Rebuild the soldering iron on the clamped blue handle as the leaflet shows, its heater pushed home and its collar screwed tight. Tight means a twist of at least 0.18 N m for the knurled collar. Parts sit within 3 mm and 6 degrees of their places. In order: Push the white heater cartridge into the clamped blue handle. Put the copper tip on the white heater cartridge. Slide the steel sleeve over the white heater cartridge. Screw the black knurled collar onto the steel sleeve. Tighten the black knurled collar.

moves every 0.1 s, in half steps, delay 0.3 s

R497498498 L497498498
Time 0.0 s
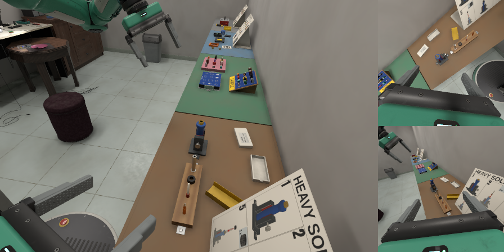C538 R479563287552530580585495447110e374600248 L483550398549585483422534447110e405539476

hold
L499500494
L501504491497496501500
L506510487493494503500
L507514481491494504500e512510493
L509518475489492502500e514510493
L511522471488490504500e519514489
L513526465487488506500e524520485
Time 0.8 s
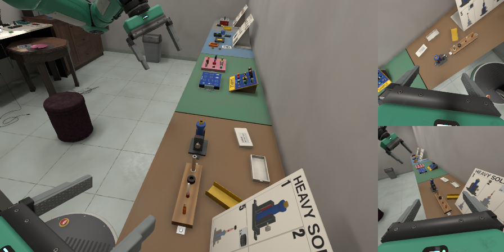C538 R479563287552531580585495447110e375600248 L485552396548586481423531444110e406540475

L515530458484486506500e528520482
L516534449484486506500e533518481
L516536446483486508500e537516479
L513536439483486508500e541516476
L513540435485486509500e546516473
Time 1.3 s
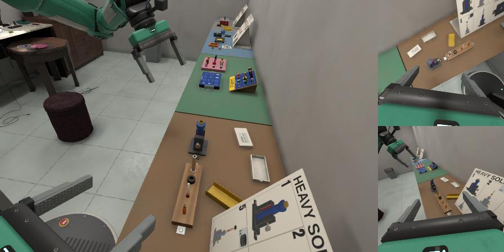C538 R479563287552531580585495447110e375600248 L489559387546585476429520433110e412544472

L512542429485486509500e550512470
L510544425486486510500e553508470
L506544423487488509500e557504467
L502544423489488510500e559500467
L500546426492488509500e559496467
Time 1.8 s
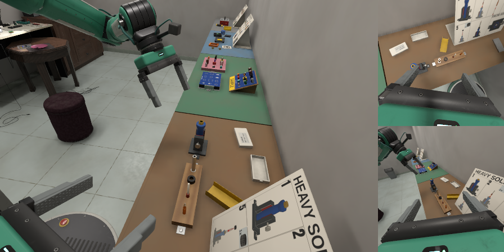C538 R479563287552531580585495447110e374600248 L493571370542585470438503422110e423548465

R498498499 L499546428493490507500e560490465
L495546433494490506500e559484464
L493546441497490505500e558480466
L493546448500490504500e558476466
L494546458501492503500e555472466
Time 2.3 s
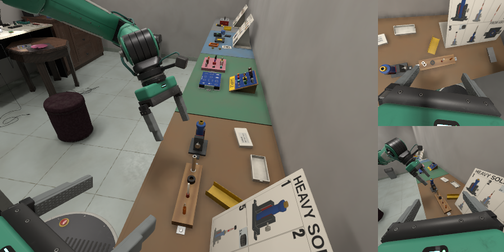C538 R479563287552531580585495447110e375600248 L494584350539586467447492416110e439548456

L494546468502492501500e549468467
L496544476504492500500e548466469
L498540485504494500500e544466469
L501538491506494499500e542464472
L501534498504494498500e535464475
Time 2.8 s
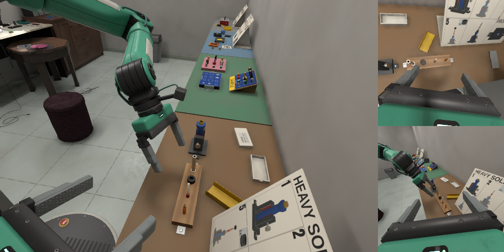C538 R479563287552531580585495447110e374600248 L493597338539587471455491411110e454541447

L504530505505494496500e530466479
L505526508505496496500e527468480
L505520510504496498500e522470483
L507516512504496498500e517478485
L505512510504496498500e516478486
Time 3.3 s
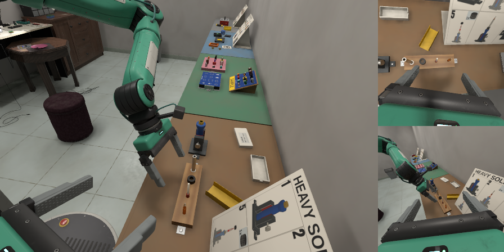C538 R479563287552530580585495447110e374600248 L494607337542588477460496409110e464532439

L504510509504498498500e512484489
L503504507e507490493
L499502502
hold
hold
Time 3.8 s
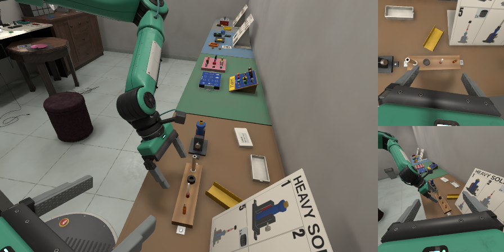C538 R479563287552530580585495447110e374600248 L496611340545587481462500407110e469526436

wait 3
L496496500
hold
hold
L498498499
hold
L502506497500500500460
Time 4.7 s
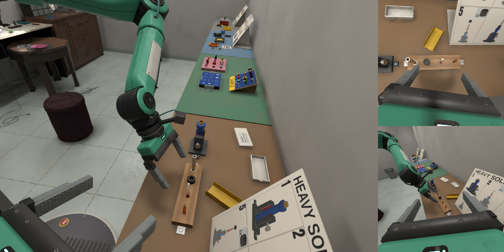C538 R479563287552530580585495447110e375600248 L496611340545587481462500407110e469525436

L509520494500500500460
L515532491500500500460
L518538490500500500460
L517540492500500500469e507518474
L517538492
L518538490
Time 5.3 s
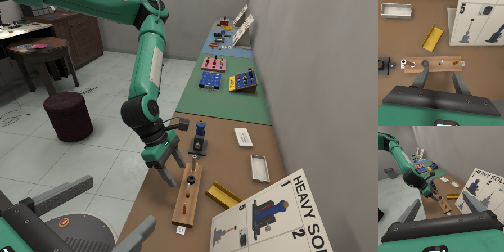C538 R479563287552531580585496447110e375600248 L499616339545588481462500407051e469528434

L518538490
L518536490
L517536492
L513528494
L508520495e505508482
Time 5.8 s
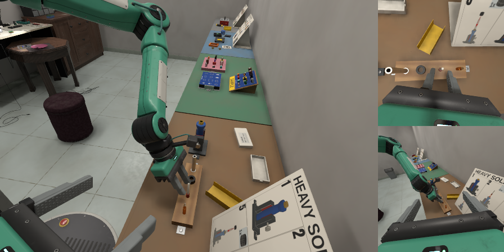C538 R479563287552531580585496447110e374600248 L504627336544588481462500407030e470533428

L504512498
hold
hold
L498498499500500500469
hold
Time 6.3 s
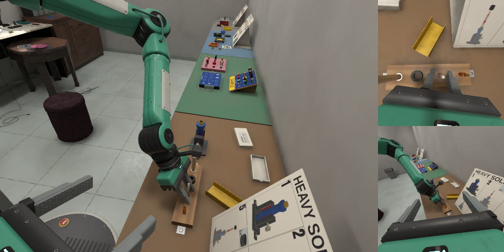C538 R479563287552530580585495447110e374599248 L507634335545588481462500407030e471536424

hold
hold
hold
hold
L497478501
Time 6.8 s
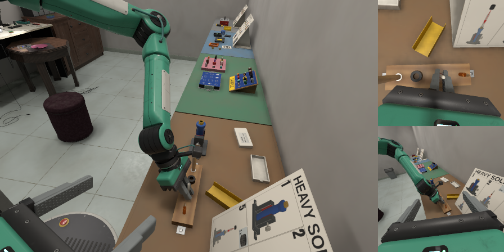C538 R479563287552530580585496447110e374599248 L507634335544588481462499407008e471537424

L497458501
L499442502500498500500
L500432504500496500500e507462514
L500418519500490500500e506452520
L501410536502484501500e498448537
L502418560502480501500e484452554
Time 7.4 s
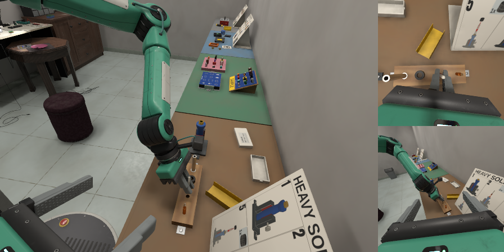C538 R479563287552530580585495447110e374599248 L507625335545588482463499407008e471533426

L503434580500478500500e472462563
L505456596500476500500e462468571
L504474605500474500500e456476569
L505480608501474498500e452476567
L505482608501476498500
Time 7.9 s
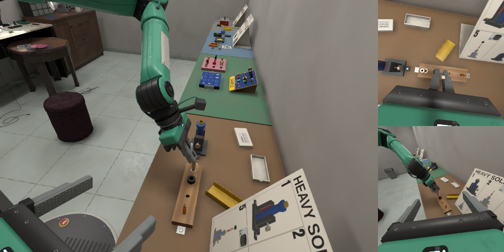C538 R479563287552530580585496447110e374600248 L508605350547588489479500402008e468520438

L504484605502478501500
L503486599502480501500
L503488588500484500500e452482545
L502492575500488500500e461480535
L502494553e470490524
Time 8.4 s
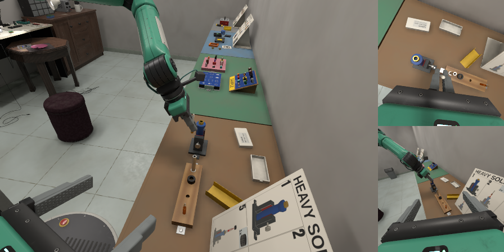C538 R479563287552530580585495447110e374600248 L510600379548588500501500400008e454514457

L500498533e481494514
L499498516e491498506
hold
hold
hold
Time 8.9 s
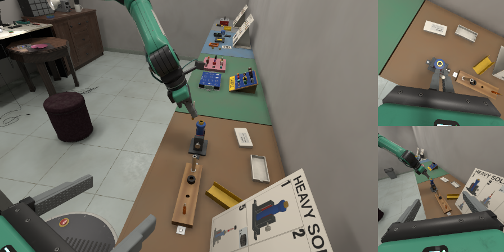C538 R479563287552531580585495447110e374600248 L511599395548588504508500400008e444511466

hold
L512500500
L527502503
L531504503
L527504503
L518504502
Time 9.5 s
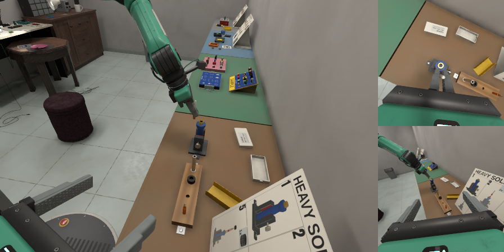C538 R479563287552531580585495447110e375600248 L513599395548588504508500400008e444511466

L510504499499500497500
L504504500
L500504500
L498504499
L498506499
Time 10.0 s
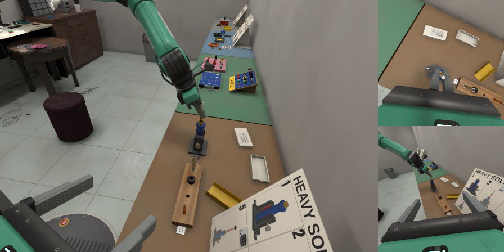C538 R479563287552531580585495447110e374600248 L519601396548588504508500400008e446512464

L498508499
L498510499
L498514499
L498518499
L498520499
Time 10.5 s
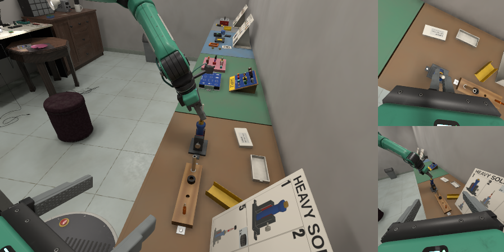C538 R479563287552530580585495447110e374600248 L519603396549587503508499400008e446513464

L498522499
hold
hold
L497508501
L497502501e505496496
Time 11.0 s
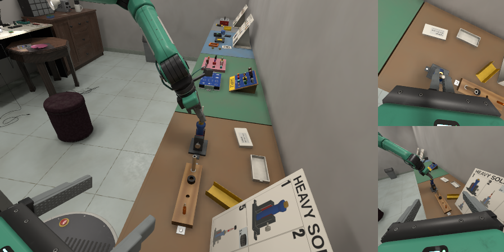C538 R479563287552530580585495447110e375600248 L519605396549587504508500400008e447514463

L497500501e508490495
L498496499e505498496
Le501504498
hold
hold
hold
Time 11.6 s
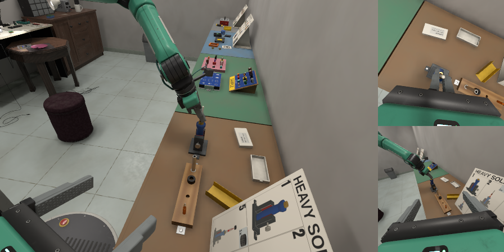C538 R479563287552531580585496447110e375600248 L519605396548588504508500400008e447513463

L498496499500500500526
hold
hold
hold
L494498498
L476494497
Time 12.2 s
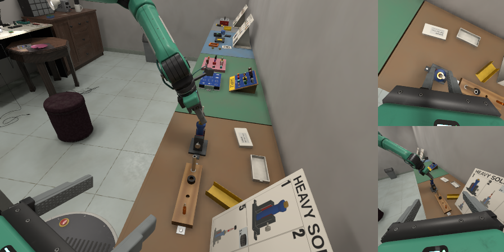C538 R479563287552531580585495447110e374600248 L519605396548588503508499400034e447513463

L458490492
L444488483
L441488467
L454498435500510500500e526508478
L472510406502520501496e551514457
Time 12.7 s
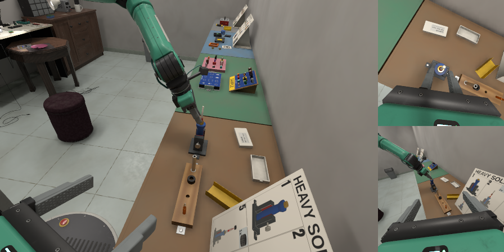C538 R479563287552531580585495447110e374600248 L513604395548588503508499400034e445513465

L484516392502524501500e562520444
L486516389500526500500e560522439
L486516392500530500500
L485514393500532500500
L484516392498530499500e549526431
